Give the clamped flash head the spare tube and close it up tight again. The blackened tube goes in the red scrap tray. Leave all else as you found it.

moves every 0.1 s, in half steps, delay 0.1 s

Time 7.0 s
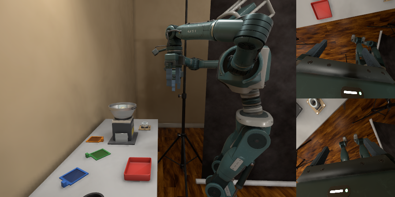C511 R544543534499600500544501590110e589500594 L526522438499600500545501590110e575478382

hold
B501502503
B504507512
B508515524
B512522535
B515528545
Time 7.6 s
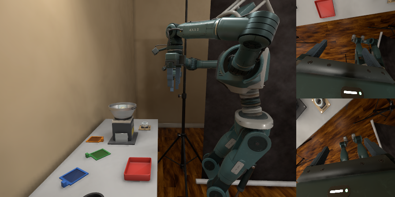C511 R539543527499600499540501592110e583500590 L525522431499600499540501592110e576478378

B517531552
B518534555
B518535556
B517534554
B516531550
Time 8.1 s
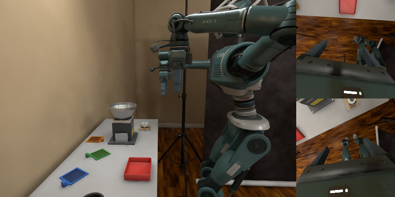C511 R520543493500600499521501598110e551500566 L525522397500600500522501598110e585478356

B514526543
B511520534
B507513523
B503506511
B507502502
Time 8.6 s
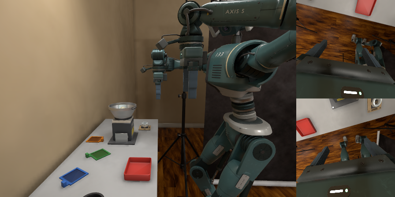C511 R511543470500600500508500600110e531500543 L528523374500600500509500600110e594478341

B519500499
B534500499
B547501500
B556502500
B559502500
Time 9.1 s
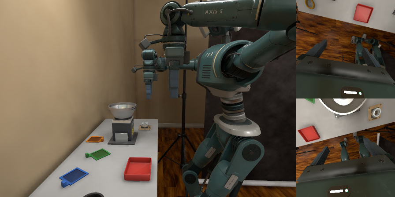C511 R496543471499600499509501600110e518500543 L513522376499600499509501600110e582478341

B556502500
B549502500
B538501500
B523500500
B508500500
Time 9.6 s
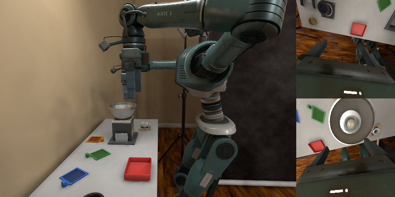C511 R469543473500600499509501600110e490500545 L486523377500600499509501600110e554478343

hold
hold
hold
hold
hold
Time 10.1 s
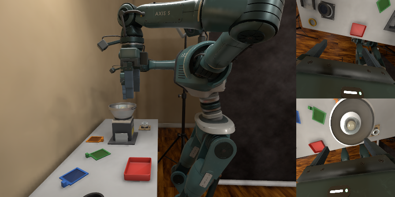C511 R469543473500600499509501600110e488500545 L486522377500600499509501600110e552478343

hold
hold
L500502500
L498506499502498501500
L499510497504496499500
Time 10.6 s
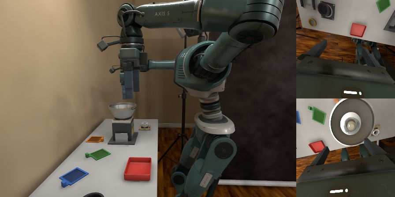C511 R469543473500600499509501600110e488500545 L486523377500600500509500600110e552478343

L499516497506494500500e500524494
L496522499508492501500e499534491
L495526502511490500500e499536491
L492530506513490500500e496538492
L488536511513492500500e490546492
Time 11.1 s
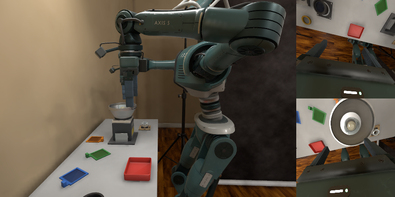C511 R469543473500600499509501600110e488500545 L485528377499600507502493600110e552485341

L485538518513494498500e481550493
L482540526511494498500e477550494
L480540531511496498500e472544496
L477538541511498498500
L473536546508500496500
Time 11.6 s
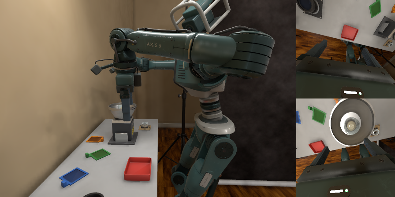C511 R469543473500600499509501600110e488500545 L481538383500598519496481598110e547497340

L472534549505504498500e447538507
L471528551503506499500e445526510
L472522554498506499500
L473520552496506499500e438512519
L474516548494508500500e443484518
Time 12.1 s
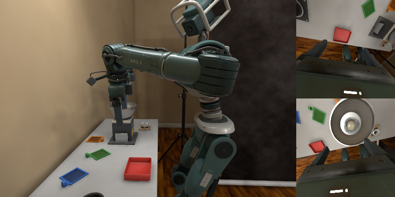C511 R469543473499600499509501600110e488500545 L474546397503598521499479598110e533507342

L475508542491508501500e447472517
L478506537487506502500
L479506529486506504500
L481504523486506504500
L484500516486504504500
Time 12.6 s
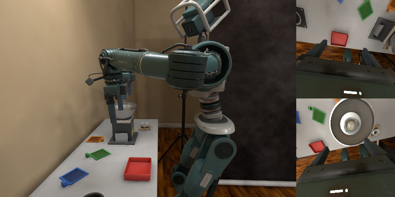C511 R469543473500600499509501600110e488500545 L467549406503599512506488599110e519504348

L485498512486502504500
L487498506488502504500
Re498500499 L490498503490502503500e490430509
L493498502495502502500e495424507
L494496498497500503500
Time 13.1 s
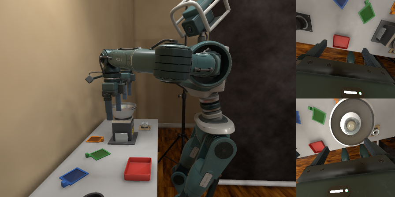C511 R469543473500600499509501600110e488500545 L464548409501600501509499600110e512500352

hold
L500502500
hold
hold
R507504505500528500486 L500510511498498499462
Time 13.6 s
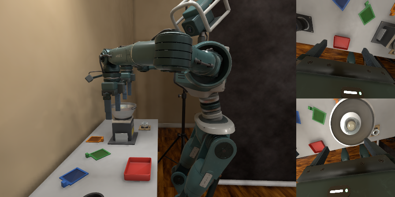C511 R469543473500600499509501600110e488501545 L464548409500600500509500600110e512494353

R514506509500556500466 L502518520498496499500
R518510515500580500500 L500516517
R519512517500594500460 L500506506
R522512516502600501466
R522510516502602501460
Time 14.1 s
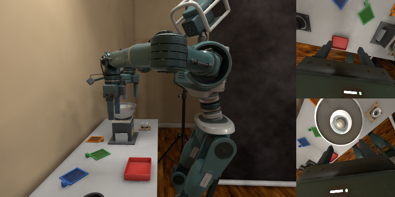C511 R473545476499600499566501576076e489502548 L464551412500600499507501600076e510495354

R524512517500602500463
R522512516500598500462
R518510515500582500500
R514506509500560500500
R507504505500532500500
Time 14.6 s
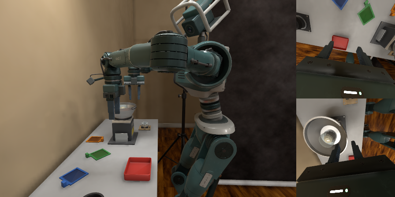C511 R478548480499600500600501502031e490503553 L464551412500600499507501600072e510495354

hold
R500500500501502498500
hold
hold
R501518503
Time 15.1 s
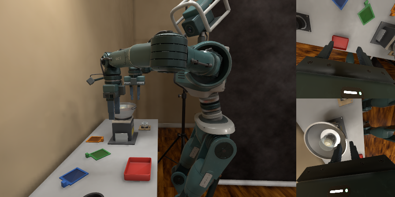C511 R479548480500600500600500493025e490504554 L464551412500600499507501600072e510495354

R503538503
R503544503
R502540501
R500534500
R500526500
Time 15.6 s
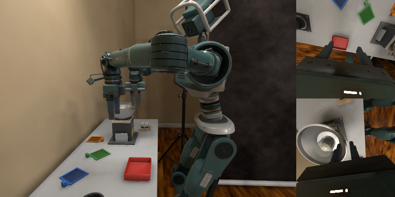C511 R480557481500600500600500493025e491508555 L464551412500600499507501600072e510495354

R500514500
R500504500499500502500
hold
hold
hold
R500500500500500500475
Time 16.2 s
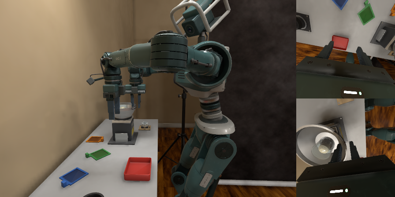C511 R480560481500600500600500493025e491510555 L464551412500600499507501600072e510495354

hold
hold
hold
hold
hold
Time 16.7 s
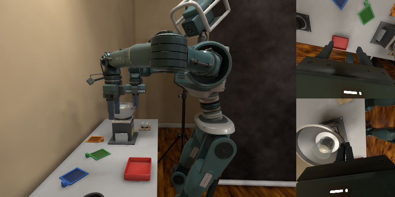C511 R479559481499600500600501493004e491510555 L464551412500600499507501600072e510495354

hold
hold
R500502517501478498500
R499502532501454498500
R496502541500442500500
R492502542500440500500
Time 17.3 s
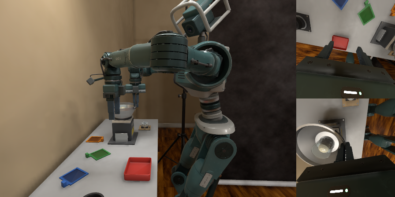C511 R479559484500600500599500515004e492509558 L464551412500600500507500600072e510495354

R488502540501442498500
R484502539501442498500
R480502538501442498500
R477502534501442498500
R474502531501442498500
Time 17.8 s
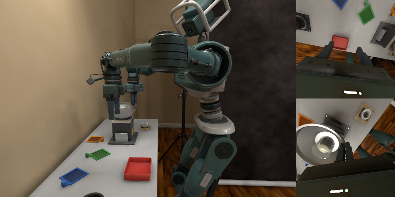C511 R475559494500600499577501564004e496508566 L464551412500600500507500600072e510495354

R471502528501442498500
R468500525501442498500
R467500522501442498500
R466498518501442498500
R467498514501446498500
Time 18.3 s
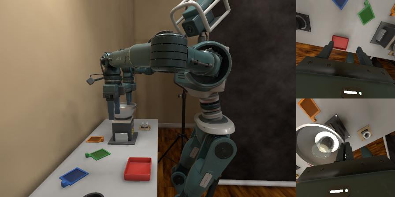C511 R467559499500600499534501594004e497507569 L464551412500600499507500600072e510495354

R480498510501466498500
R492498506
hold
hold
R492498504502488501500
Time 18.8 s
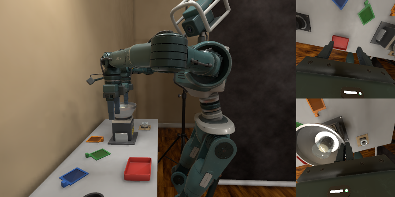C511 R463559500500600499514501599004e497507568 L464551412500600499507500600072e510495354

R485496501502476501500
R483494500502472501500
R484492498500476500500
R490488499500486500500
R496484499
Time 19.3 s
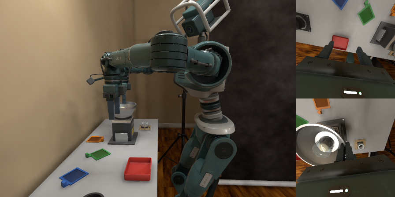C511 R459558500500600500495500600004e496506566 L464551412500600499507501600072e510495354

R500466500
R500442500
R500416500498500499500
R500404506 L501500504
R498418535 L498500531
